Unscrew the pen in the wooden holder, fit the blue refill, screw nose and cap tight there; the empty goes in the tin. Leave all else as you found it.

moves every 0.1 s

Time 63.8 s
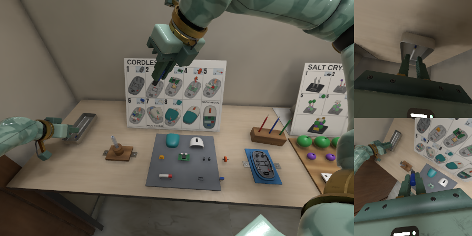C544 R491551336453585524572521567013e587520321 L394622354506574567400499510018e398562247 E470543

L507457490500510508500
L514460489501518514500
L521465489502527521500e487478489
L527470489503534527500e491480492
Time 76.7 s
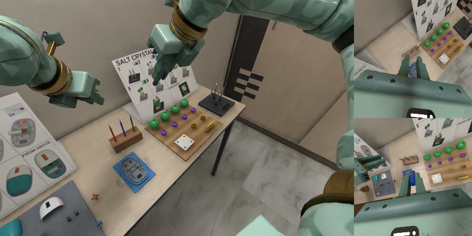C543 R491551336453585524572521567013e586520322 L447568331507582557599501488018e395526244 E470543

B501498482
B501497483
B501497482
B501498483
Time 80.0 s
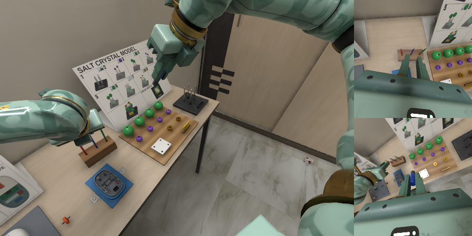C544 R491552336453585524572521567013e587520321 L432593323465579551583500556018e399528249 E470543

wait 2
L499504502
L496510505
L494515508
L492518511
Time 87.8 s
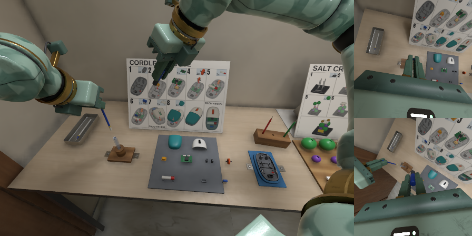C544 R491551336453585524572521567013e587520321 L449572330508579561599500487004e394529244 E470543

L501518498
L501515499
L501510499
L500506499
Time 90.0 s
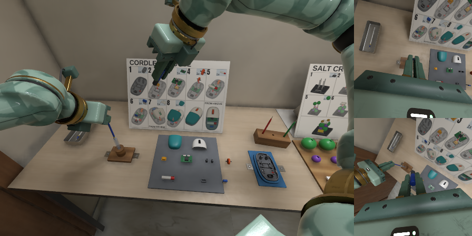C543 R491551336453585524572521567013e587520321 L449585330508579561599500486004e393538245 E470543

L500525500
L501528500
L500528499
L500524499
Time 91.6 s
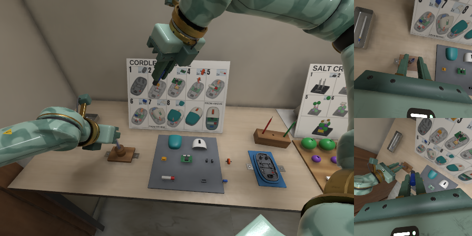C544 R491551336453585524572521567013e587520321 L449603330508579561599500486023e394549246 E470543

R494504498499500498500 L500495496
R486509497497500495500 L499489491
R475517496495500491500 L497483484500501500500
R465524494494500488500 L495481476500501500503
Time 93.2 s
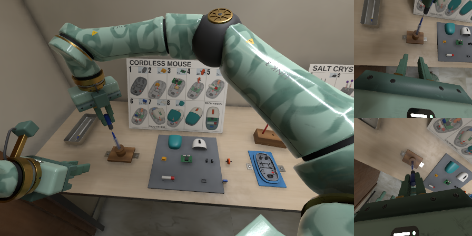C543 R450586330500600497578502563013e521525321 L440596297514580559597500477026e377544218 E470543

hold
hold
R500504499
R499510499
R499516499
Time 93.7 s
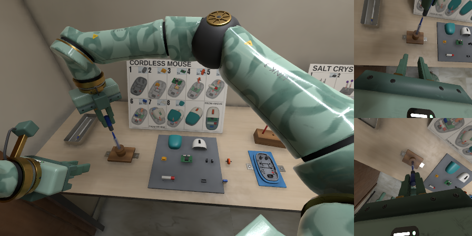C543 R450588329500600497578502563013e521527321 L440596297514580559597500477026e377544218 E470543

R500520500
R501520500
R501518500
R500512499
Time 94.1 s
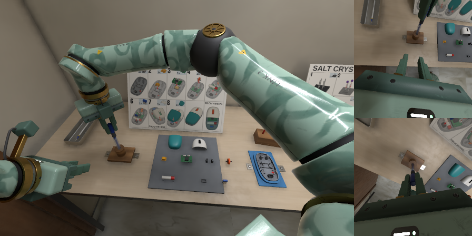C544 R450596330500600497578502563013e520531322 L440596297514580559597500477026e377544218 E470543

R500506499500504500500
R500502499500524500500
R501500499500547500500
R501500499499557499500
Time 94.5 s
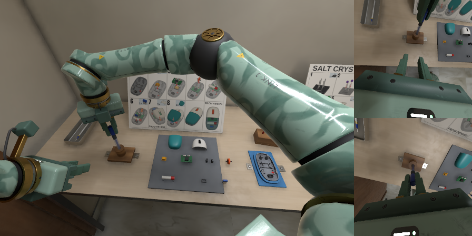C543 R449599330499600498595501532013e521533322 L440596297514580559597500477026e377544218 E470543

R501500499499559499500
R500500499500560499500
R500500499500560499500
R501500499500560500500
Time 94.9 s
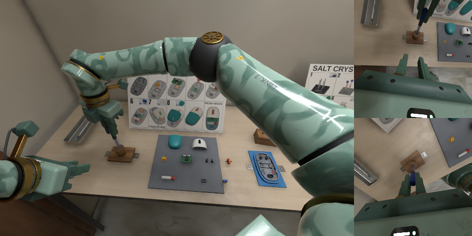C543 R449599330500600497584499446013e520534322 L440596297514580559597500477026e377544218 E470543

R501500499500559500500
R500500499500559500500
R500500499499560499500
R500500499499560499500e501510501
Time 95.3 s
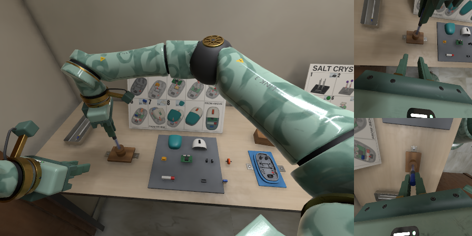C543 R449599330500600497512497401013e521536323 L440596297514580559597500477026e377544218 E470543

R500500499500559500500
R501500499500559500500
R500500499500559500500
R500500499500559499500
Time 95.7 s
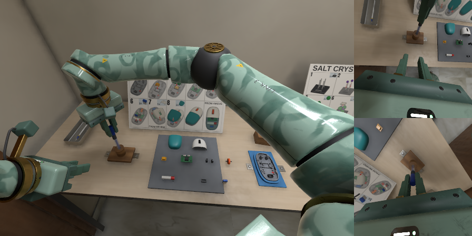C543 R450599330499600497431498428013e521540323 L440596297514580559597500477026e377544218 E470543

R500500499500560499500
R500500499500560500500
R500500499500559500500
R500500500499559500500
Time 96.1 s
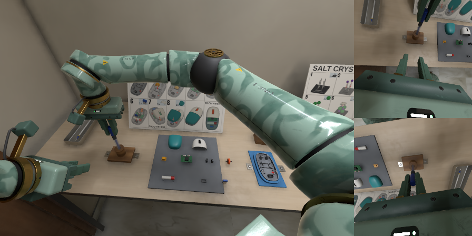C544 R450599329500600498400500508013e521543323 L440596297514580559597500477026e377544218 E470543

R500500499499559500500
R500499499500560499500
R500499499500560499500e499512499
R500499499500559500500
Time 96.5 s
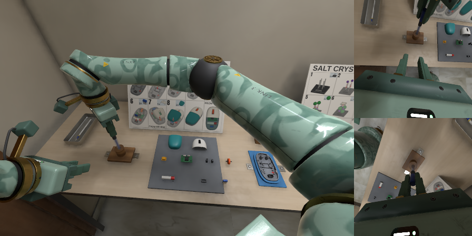C544 R450599329500600498443502582013e521547323 L440596297514580559597500477026e377544218 E470543

R500500499500559500500
R500500499499559500500
R500500499499556500500
R500499499499535500500
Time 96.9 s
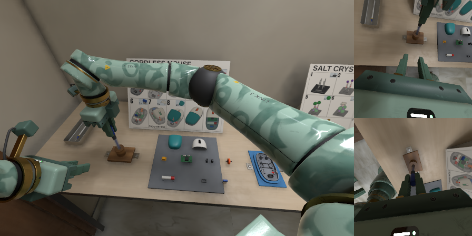C544 R450599330500600498526502597013e521551323 L440596297514580559597500477026e377544218 E470543

hold
R500499499500502500500
hold
hold
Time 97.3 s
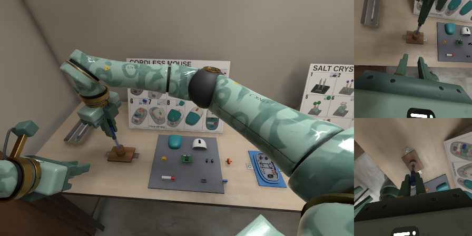C544 R450599330500600498537502593013e521551322 L440596297514580559597500477026e377544218 E470543

R500499499499499500515
hold
hold
R501500500
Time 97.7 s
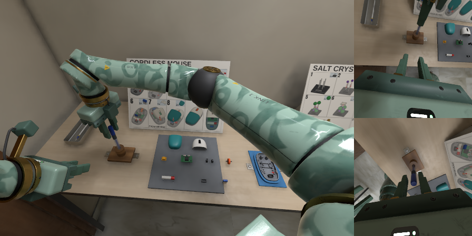C543 R449599329500600497536503593028e521551322 L440596297514580559597500477026e377544218 E470543

R501500500500496500500
R501500500500476500500
R500500500500454501500
R500499499500442501500
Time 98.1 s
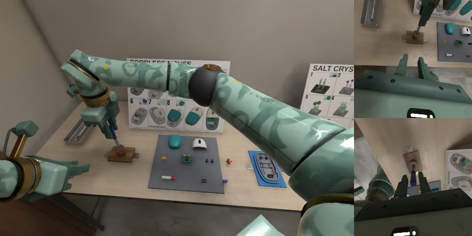C543 R450599329500600497502503600028e521550323 L440596297514580559597500477026e377544218 E470543

R501499499500440501500
R501499500500441501500
R501499500500441501500
R500500500501441501500
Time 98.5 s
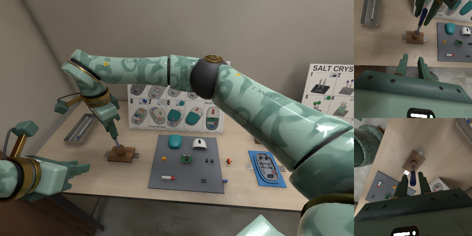C543 R450599329500600497431502573028e521545323 L440596297514580559597500477026e377544218 E470543

R500500500501441500500
R501499500500440500500e499494499
R501499499500440501500
R501500499500440501500
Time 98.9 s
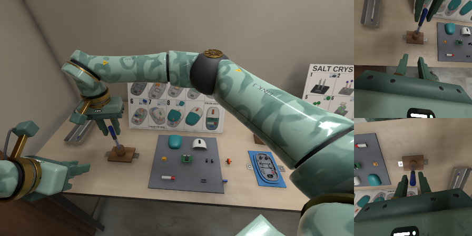C543 R450599330500600497402499481028e521542323 L440596297514580559597500477026e377544218 E470543

R500500500500441501500
R500499500500441500500
R501499500500441500500
R500499500500441501500
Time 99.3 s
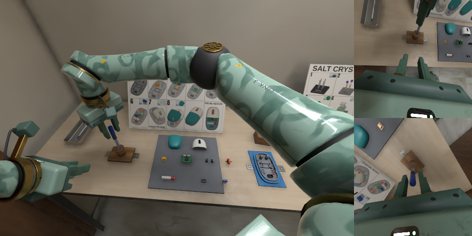C543 R450599330500600497452498412028e521539323 L440596297514580559597500477026e377544218 E470543

R500499500500441501500
R501499500500440501500
R501499499499441501500
R501500500500440500500
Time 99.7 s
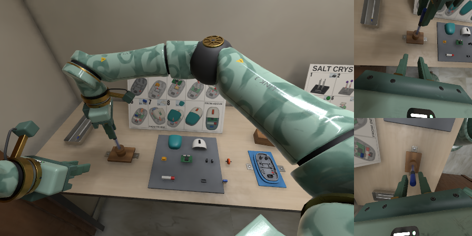C543 R450599330500600497537497407028e521536323 L440596297514580559597500477026e377544218 E470543

R500499500500441500500e499498499
R500499499500441501500
R500500499499440501500
R501499500500440501500
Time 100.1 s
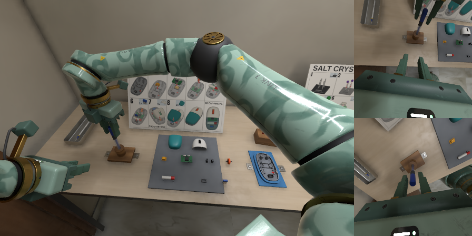C544 R450599329500600497595500470028e521534322 L440596297514580559597500477026e377544218 E470543

R500499500500440500500
R500499500500440500500
R500500499500445500500
R501500499500465501500
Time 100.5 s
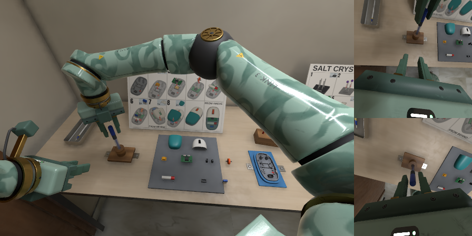C544 R450599329500600497585501553028e520532322 L440596297514580559597500477026e377544218 E470543

hold
hold
hold
R500500500500500499472
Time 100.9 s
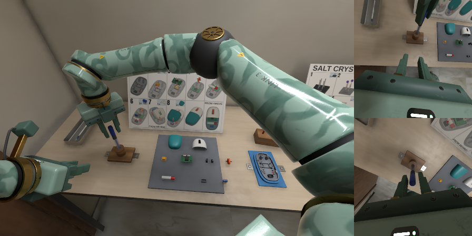C544 R450599329499600497578502562028e520532322 L440596297514580559597500477026e377544218 E470543

hold
R500499499500500500500
hold
R501499500500504500500
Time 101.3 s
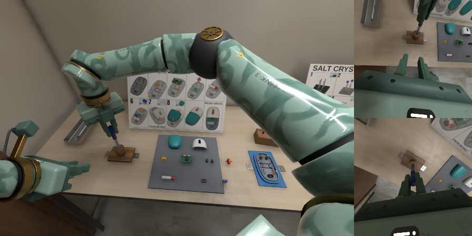C544 R449599329500600497578502563013e520532322 L440596297514580559597500477026e377544218 E470543

R501500500500525500500
R500500500500547500500
R500500499500557499500
R500500499500559499500
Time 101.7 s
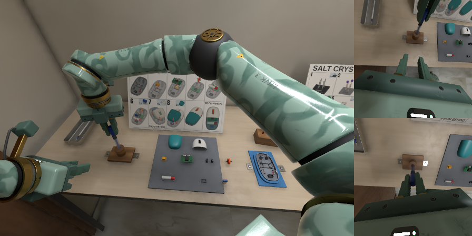C543 R449599330500600497599500510013e520533322 L440596297514580559597500477026e377544218 E470543

R501499499501560499500
R501499500501560499500e503508502
R501499500500559500500
R501500500500560500500
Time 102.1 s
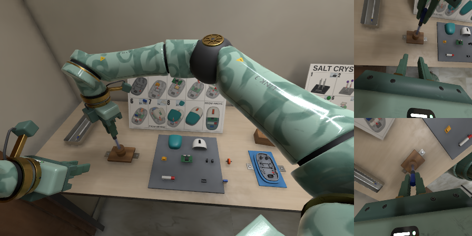C543 R450599329500600497578498438013e521536323 L440596297514580559597500477026e377544218 E470543

R501500499500560499500
R501500499500559499500
R500500499500559499500
R501500499500560499500
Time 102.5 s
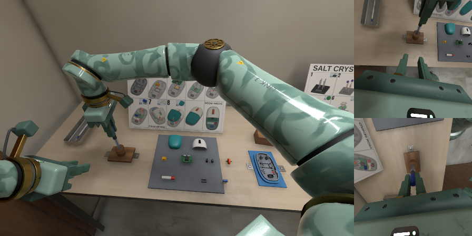C543 R450599330499600497502497400013e521538323 L440596297514580559597500477026e377544218 E470543

R501499499500560499500
R500499499499559499500
R500499499499559499500
R500499499500559499500
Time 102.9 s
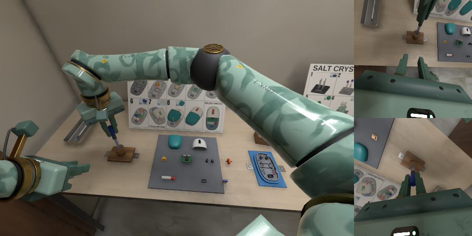C544 R449599330500600497417498444013e521540323 L440596297514580559597500477026e377544218 E470543

R501499499500560499500
R501499499500560499500
R500500499500560500500
R500500499499559500500
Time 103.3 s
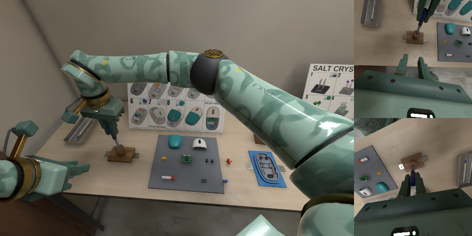C544 R450599330500600498402500519013e521543323 L440596297514580559597500477026e377544218 E470543

R500500499499559500500e500512500
R500499499500559499500
R500499498500560499500
R500499499500559500500
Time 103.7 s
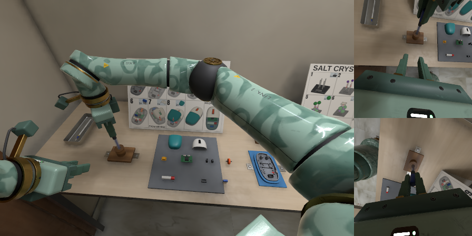C544 R450599329500600498463502593013e521547323 L440596297514580559597500477026e377544218 E470543

R500499499500559500500
R500499499499556500500
R500500499499535500500
hold
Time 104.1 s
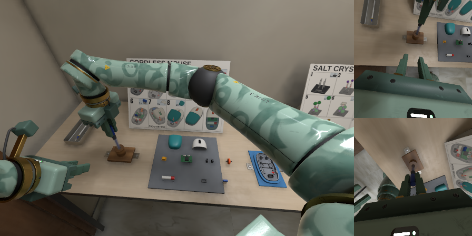C544 R450599330500600497535503594013e521551323 L440596297514580559597500477026e377544218 E470543

R500500499500502501500
hold
hold
R500500499500499500515
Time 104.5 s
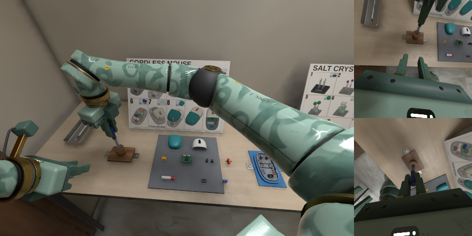C544 R450599329500600497537502593013e521551323 L440596297514580559597500477026e377544218 E470543

hold
hold
R500499500
R500499500500496500500
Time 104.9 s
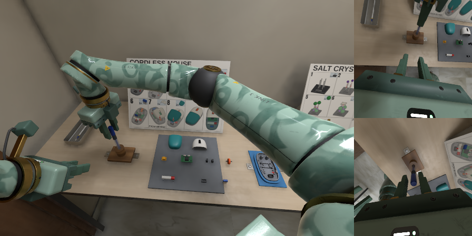C544 R450599329500600497536502593028e521551323 L440596297514580559597500477026e377544218 E470543

R500499500500476500500
R501499500500454501500
R501499500500442501500
R501500499500440500500
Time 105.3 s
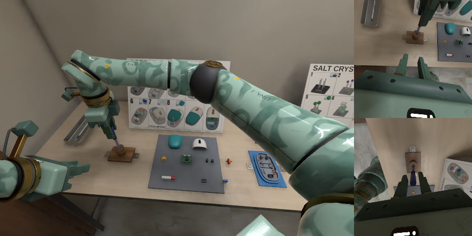C544 R450599329500600497480503598028e521548323 L440596297514580559597500477026e377544218 E470543

R500500499500441500500e499493499
R500500500500440501500
R501499500500441501500
R501499500500441500500
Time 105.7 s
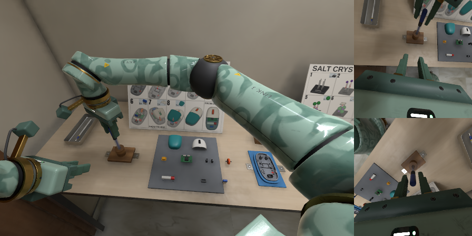C543 R450600330500600497411501546028e521545323 L440596297514580559597500477026e377544218 E470543

R500499500500441500500
R500499499500440501500
R501500499500440501500
R501499500500441501500
